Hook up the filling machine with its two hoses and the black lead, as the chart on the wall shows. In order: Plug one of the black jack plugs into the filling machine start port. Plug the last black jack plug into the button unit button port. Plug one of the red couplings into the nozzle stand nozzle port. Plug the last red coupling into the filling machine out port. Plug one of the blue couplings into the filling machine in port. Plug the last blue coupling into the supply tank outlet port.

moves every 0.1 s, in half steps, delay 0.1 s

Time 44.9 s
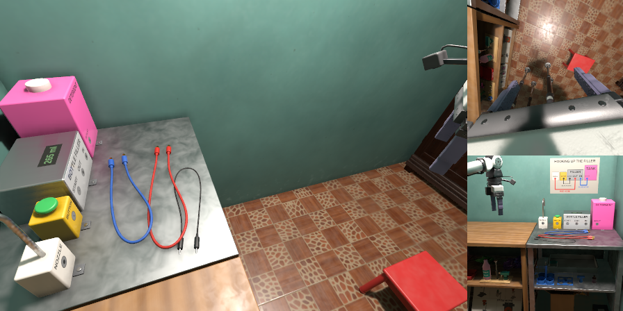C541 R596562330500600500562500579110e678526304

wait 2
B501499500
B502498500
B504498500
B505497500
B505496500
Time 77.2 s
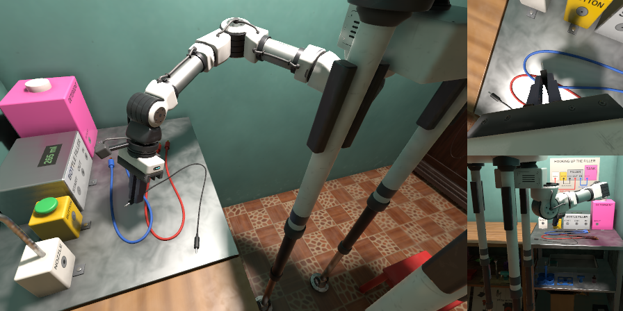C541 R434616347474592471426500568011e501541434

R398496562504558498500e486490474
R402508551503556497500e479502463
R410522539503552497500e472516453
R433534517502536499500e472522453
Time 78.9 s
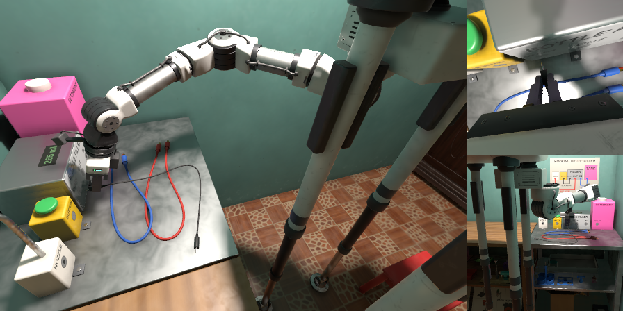C541 R405623358467594488466500594011e493547419

R487498495500500500500
R486500493
hold
hold
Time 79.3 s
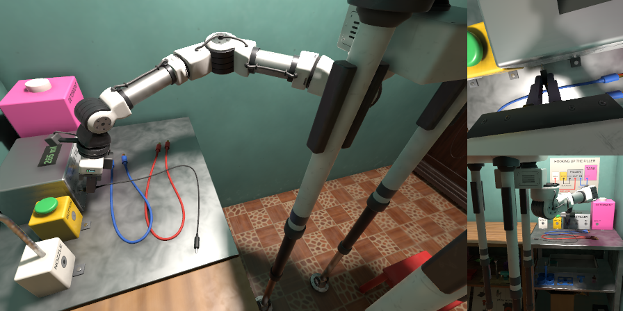C541 R402623358467594489467500594011e492548417

hold
R489500494
R483500492
R483500492
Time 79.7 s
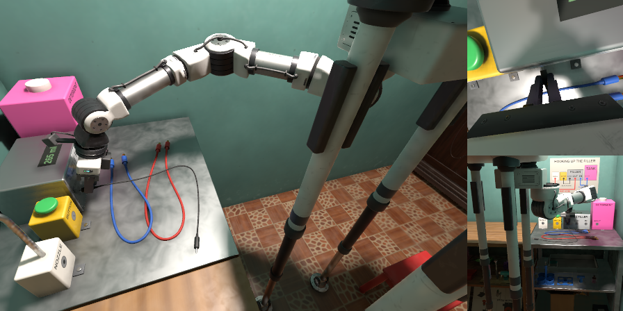C541 R401623357468594489467500594011e491549415

R483500492497500503500
R479502492e498502490
R481502491498500505500e498500490
Re499500494
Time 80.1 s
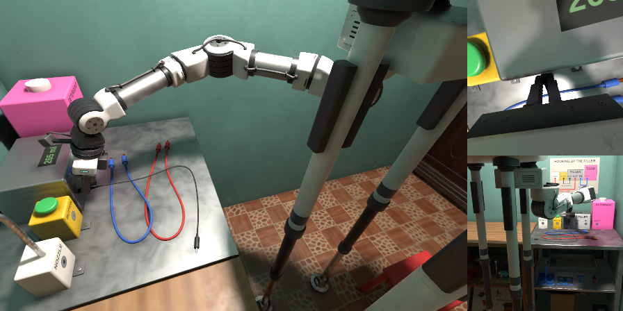C541 R400623357468594489467500594011e491549414

hold
R483500492
hold
hold
R489502494
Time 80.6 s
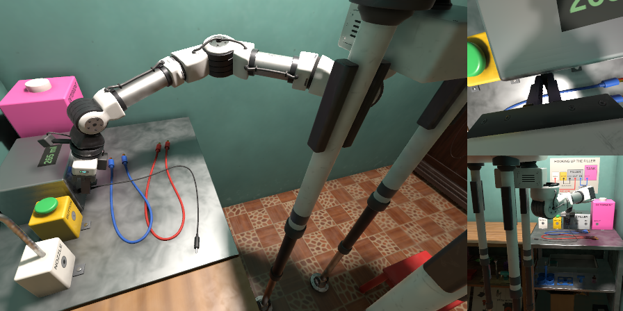C541 R400623357468594489467500594011e490549413

R497502497
R501502497
R504500498
R504500498
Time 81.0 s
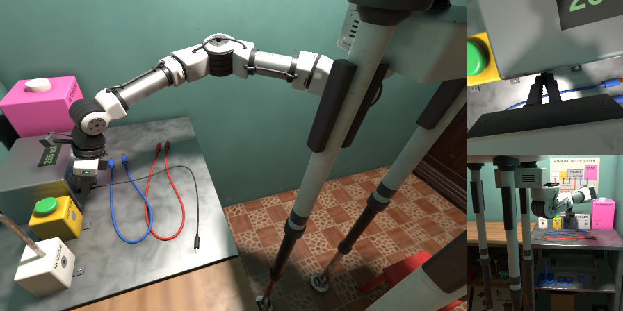C541 R400623357466593489467499594011e491549415

R504500498498498501500
hold
hold
R501500497500500500517
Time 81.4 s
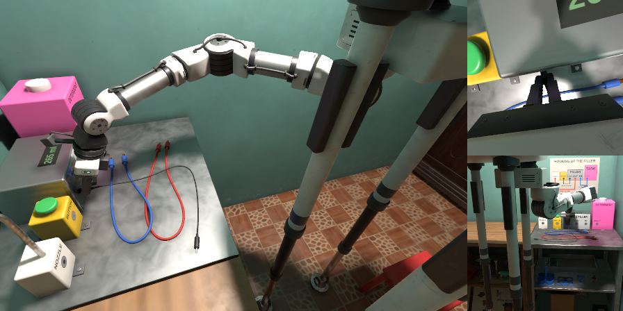C541 R400623357465593488467500594011e491549416

hold
hold
hold
hold
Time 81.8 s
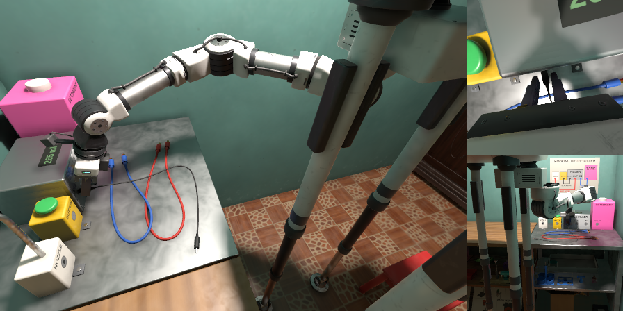C541 R400623357465593488467500594028e491549416

hold
hold
R508480503500498500500
R521460503500494500500
R546452495500480500500e520464539
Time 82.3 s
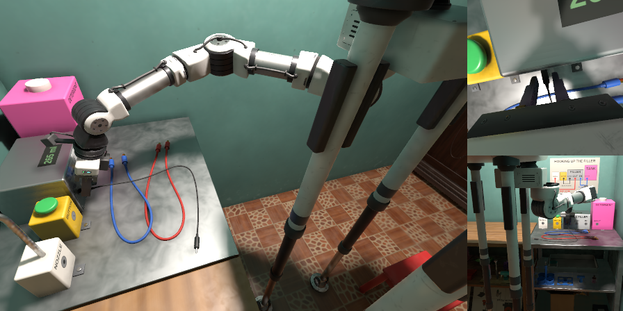C541 R401621357465593487466500594028e492546418

R571462483498464501497e524466548
R590478470499454503500e529478555
R600492463498450501500e528492551
R603500460496450502500e525500546
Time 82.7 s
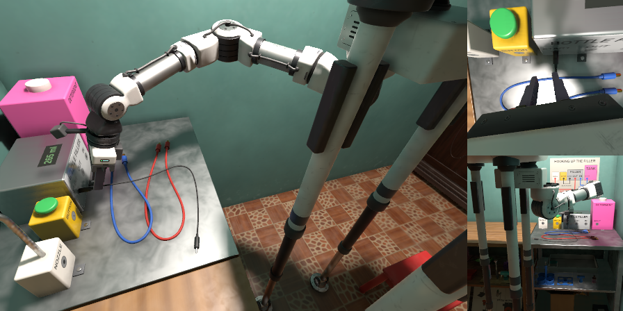C541 R417614352468592478443499582025e498541429

R603502460496450502500e522504538
R605504461496448502500e519508533
R605506461496448502500e518512529
R603510462496450500500e513520523
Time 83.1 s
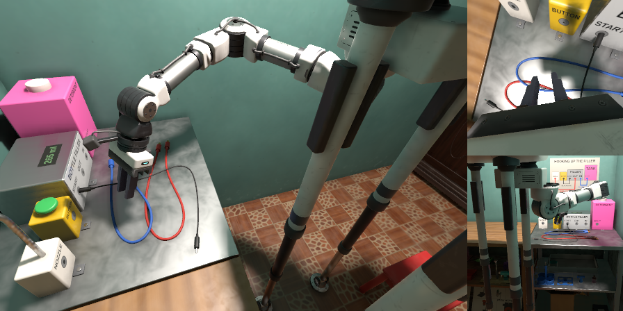C541 R438614344476591466418499557025e502542436

R603514460497450499500e511520519
R603516462497448499500e505524511
R603518462496448500500e505522511
R598518464496452500500
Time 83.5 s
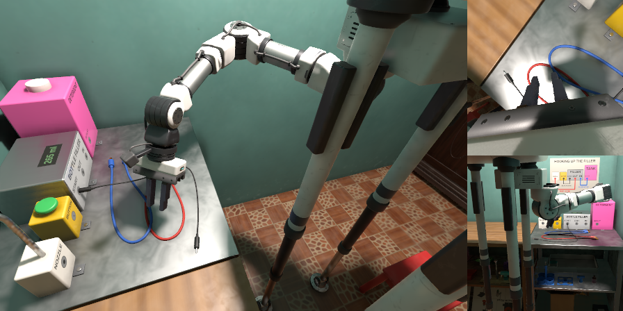C541 R459617336490590458403500523025e504546439

R592522469497456499500
R572516474497466499500
R551512481497476499500
R528506489
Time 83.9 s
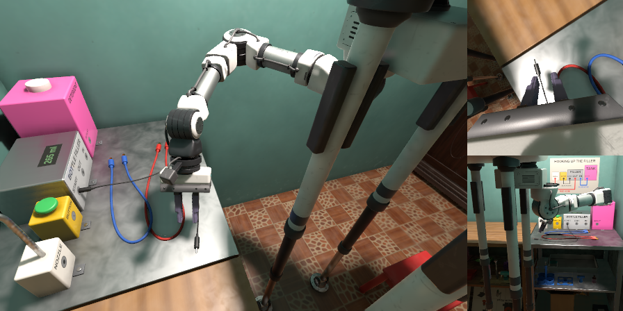C541 R476620329502589455400500495025e503551439

R510502498499496498500
hold
hold
hold
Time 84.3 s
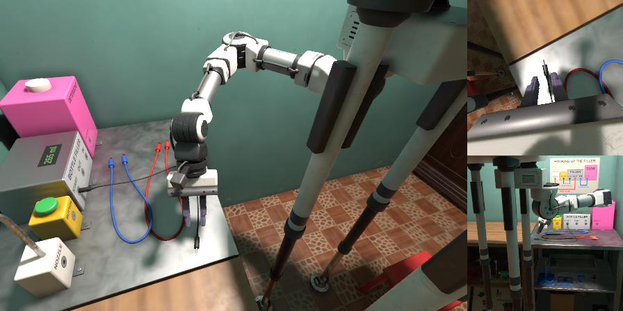C541 R479621329504589454400500492025e503552439

hold
hold
R501520488e491504489
R502540479e485512481
R503550479
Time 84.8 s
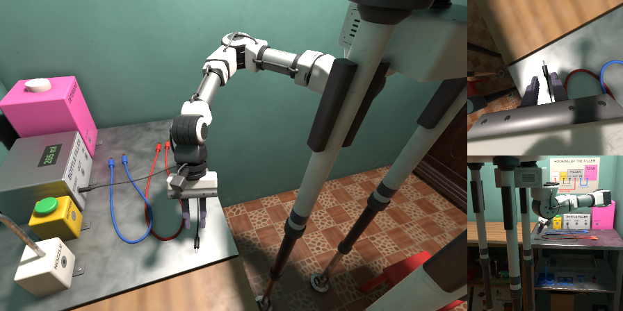C541 R479625327504589454400500492025e502553437

R501550484
R501538488501502502500
R501530493
R500516496
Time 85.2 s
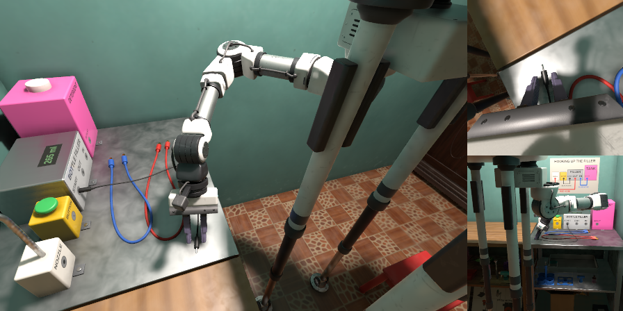C541 R479633324503589455400500493025e500558434

hold
hold
R500502500500500500475
hold
hold
